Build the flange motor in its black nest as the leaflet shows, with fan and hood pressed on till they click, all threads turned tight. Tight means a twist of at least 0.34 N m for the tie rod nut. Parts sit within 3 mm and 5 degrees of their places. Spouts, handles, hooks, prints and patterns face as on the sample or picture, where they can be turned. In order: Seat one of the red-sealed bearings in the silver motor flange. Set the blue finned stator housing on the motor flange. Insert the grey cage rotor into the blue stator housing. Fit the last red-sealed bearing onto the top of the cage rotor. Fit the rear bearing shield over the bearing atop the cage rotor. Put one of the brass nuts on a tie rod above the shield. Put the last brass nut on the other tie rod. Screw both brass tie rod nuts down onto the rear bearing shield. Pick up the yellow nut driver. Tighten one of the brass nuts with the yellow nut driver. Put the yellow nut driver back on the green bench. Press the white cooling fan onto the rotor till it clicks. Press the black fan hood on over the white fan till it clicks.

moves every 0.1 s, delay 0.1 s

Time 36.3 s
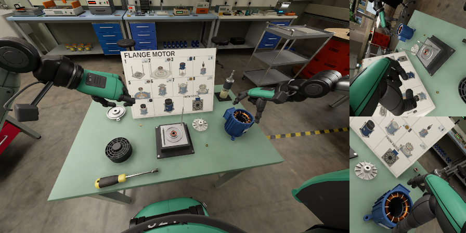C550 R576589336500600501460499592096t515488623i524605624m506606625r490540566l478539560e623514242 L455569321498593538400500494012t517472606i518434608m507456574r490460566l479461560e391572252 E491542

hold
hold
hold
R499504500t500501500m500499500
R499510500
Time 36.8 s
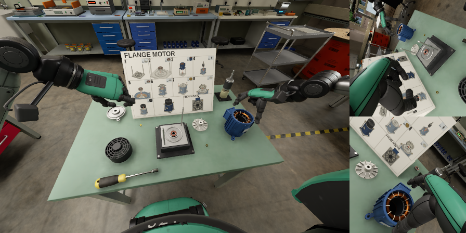C550 R576589336500600500460500592096t515488623i524605624m506606625r490540566l478539560e623514243 L455569321498593538400500494012t517472606i518434608m507456574r490460566l479461560e391572252 E491542

R499513500
R499513500
R500512500
R500511499
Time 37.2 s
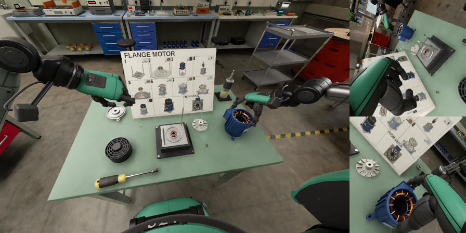C550 R576595336500600500460500592096t515489623i524605624m506606625r490540566l478539560e623516244 L455569321498593538400500494012t517472606i518434608m507456574r490460566l479461560e391572252 E491542

R500507499
hold
hold
Rt500508501i500494501m500497500
Rt500510501i500492501m500495500
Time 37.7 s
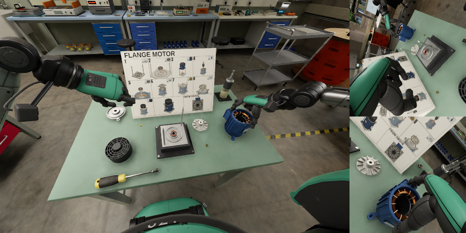C550 R576597336500600500460500592096t515489623i524605624m506606625r490540566l478539560e623517245 L455569321498593538400500494012t517472606i518434608m507456574r490460566l479461560e391572252 E491542

Rt500509501i500493501m500495500
Rt500502501i500495500m500495500
Ri499500500m500495500
Rm500495500
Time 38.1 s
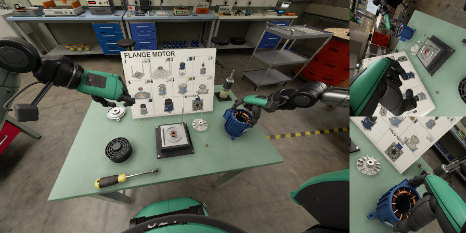C550 R576597336500600500460500592090t515494624i524598625m506600625r490540566l478539560e623517245 L455569321498593538400500494012t517472606i518434608m507456574r490460566l479461560e390572252 E491542

Rt500510502i500496501m500497501
Rt501528501i500486501m500490500r500500498l501501498
Rt502545498i499478501m500481499r500500497
Rt502549496i499476501m500478498l501501497
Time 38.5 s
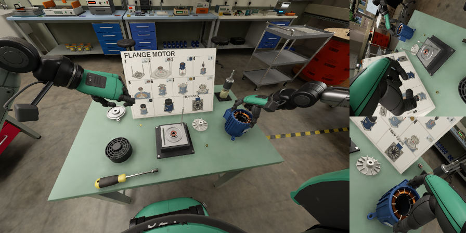C550 R576597336500600500460500592087t515496624i524597625m506598626r490540565l479539559e623517245 L455569321498593538400500494012t517472606i518434608m507456574r490460566l479461560e390572252 E491542

Rt502548495m500477498r500500497
Ri498476501r500500497l500500498
Rr500500497l500500498
Rr500500497l500500498
hold
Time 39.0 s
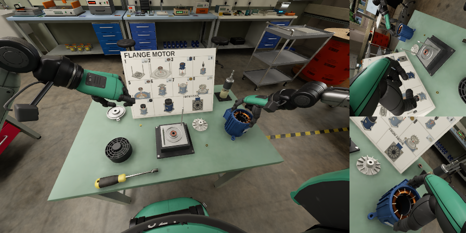C550 R576597335500600500460500592085t515497624i524597625m506598625r490540560l479540555e623516245 L455569321498593538400500494012t517472606i518434608m507456574r490460566l479461560e390572252 E491542

R499498501r500501497l500501498
R499493501
R499485501
R499474501i498475501r499501498l500501498
R499463500
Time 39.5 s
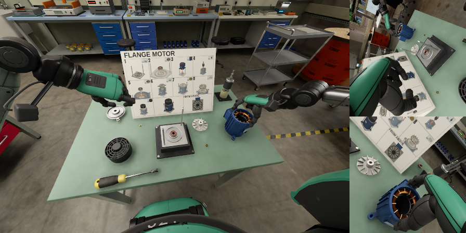C550 R576594335500600499460501592085t515498625i525597625m505598626r490541557l479541553e622515243 L455569321498593538400500494012t517472606i518434608m507456574r490460566l479461560e390572252 E491542

R499456499
R499450499r500502499
R499458500
R499471500
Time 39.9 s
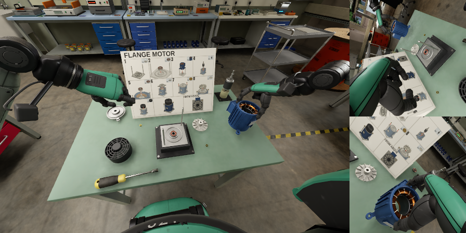C550 R576578335500600500460500592085t515498625i525597626m505598626r490542556l478542551e622511239 L455569321498593538400500494012t517472606i518434608m507456574r490460566l479461560e390572252 E491542

R500485499
hold
hold
hold
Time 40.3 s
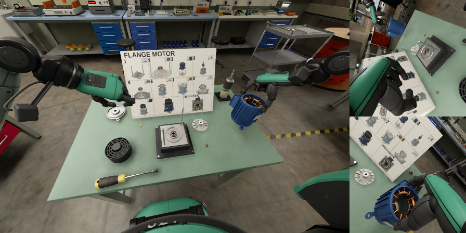C550 R576574335500600499460501592085t515498625i525597626m505598626r490543556l478542551e622511238 L455569321498593538400500494012t517472606i518434608m507456574r490460566l479461560e390572252 E491542

B496501500
Ri496475500m502476497 B485503500
R499494498 B474505500
B471505500
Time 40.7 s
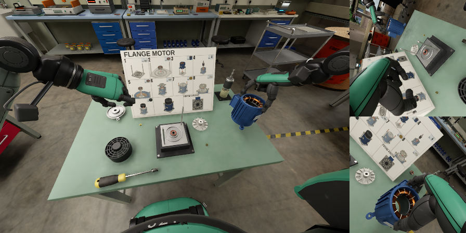C550 R576574335500600499460501592085t515498625i525597625m505598626r490543556l478542551e622511235 L455569320498593537400500494012t517472606i518434608m507456574r490460566l479461560e390572248 E491542

R499492493 B480503500
hold
hold
hold
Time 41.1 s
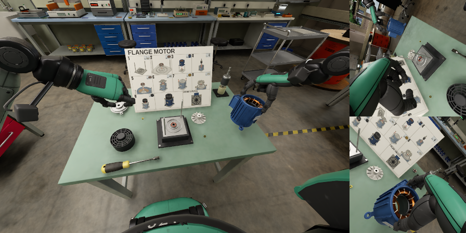C549 R576573336500600500460500592085t515497625i524596625m506598626r490543556l478542551e622511241 L455568321498592539400500494012t517472606i518434608m507456574r490460566l479461560e390573254 E491542

hold
hold
hold
hold
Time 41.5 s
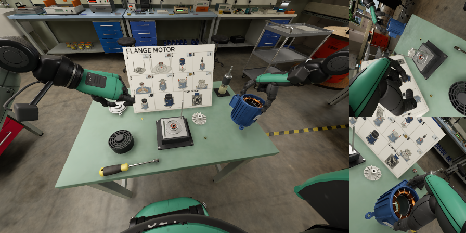C550 R576574336500600499460501592085t515497625i524596625m506598626r490543556l478542551e622511239 L455568321498593538400500494012t517472606i518434608m507456574r490460566l479461560e390572252 E491542

R499496501501500500500
hold
Rt503546496
R498493497
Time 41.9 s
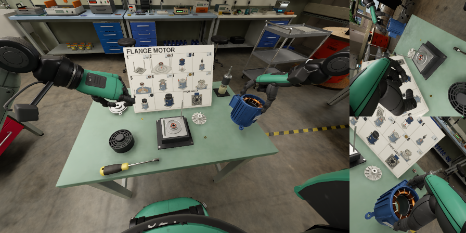C550 R576574335500600500460500592085t515497625i524596625m506598626r490543556l478542551e622511238 L455569320498593538400500494012t517472606i518434608m507456574r490460566l479461560e390572251 E491542

R493492493
R486490489501501500500
R475486483500503500500
R466482478500504500500
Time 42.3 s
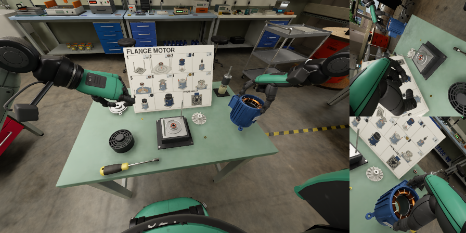C550 R573573334500600500461500592085t516497625i524596625m506598625r490543556l478542551e621509237 L455569321498593538400500494012t517472606i518434608m507456574r490460566l479461560e390572252 E491542

R461480474500504500500
R458478474501504500500
R456476478501503500500
R457476483500503500500
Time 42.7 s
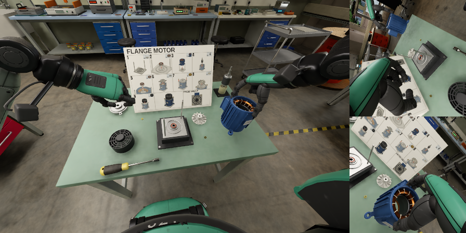C550 R555566323501600500467500594085t516497625i524596625m506598625r490543556l478542551e621507239 L455569321498593538400500494012t517472606i518434608m507456574r490460566l479461560e390572252 E491542

R464478490500503500500e503520534
R472479495500503501500e496501527
R474479496501503501500e487474517
R468477497501503500500e477454516
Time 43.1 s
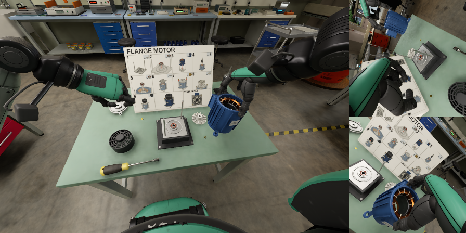C550 R541559319500600499471501596085t517497625i524596625m506598625r490543556l478542551e619507249 L455569321498593538400500494012t517472606i518434608m507456574r490460566l479461560e390572252 E491542

R458474499502503500500
R452475504502504501500
R451479509501504501500
R452485515501503501500e454468530
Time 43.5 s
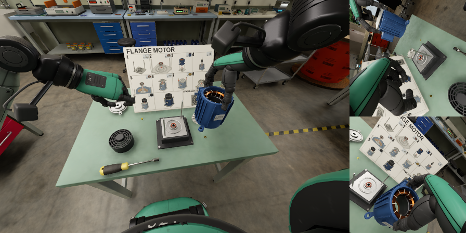C550 R524552319501600500476501597085t517497625i524596625m506598625r490543556l478542551e601483258 L455568321498593538400500494012t517472606i518434608m507456574r490460566l479461560e391572252 E491542

R453489520502503501500t500547495i496476500m502477498e459487541
R457492522502504501500e465498542
R461493521502503501500e468503537
R472496515501502501500e478506527
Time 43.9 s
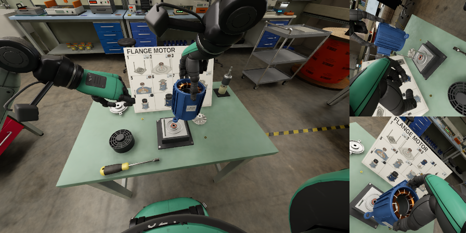C550 R505551327501600499481501598085t516497625i524596625m506598626r490543556l478542551e585480275 L455569321498593538400500494012t517472606i518434608m507456574r490460566l479461560e391572252 E491542

R486500507e490507516
R497500501502501501500e498506507
R502496500e501502501
Re501500499
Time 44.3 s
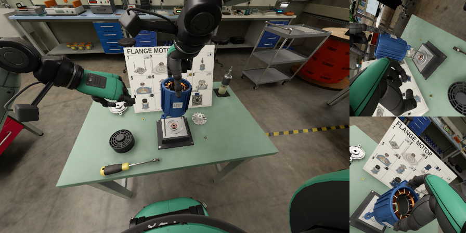C550 R499553330501600500483500599085t515497625i524596625m507598626r490543556l478542551e582482280 L455569321498593538400500494012t517472606i518434608m507456574r490460566l479461560e391572252 E491542

hold
hold
R499495499
R498495498502500498500t503546496e497500502
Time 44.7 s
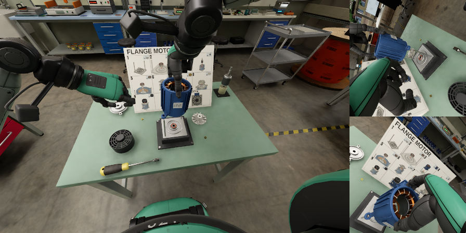C550 R499553331500600500483500599085t515497625i524596625m507598626r490543556l478542551e583483281 L455569321498593538400500494012t517472606i518434608m507456574r490460566l479461560e391572252 E491542

R497495497503499497500e494502504
R496494497503499497500e493500503
R496495497503500497500e494501504
R496495497503500497500e495504507
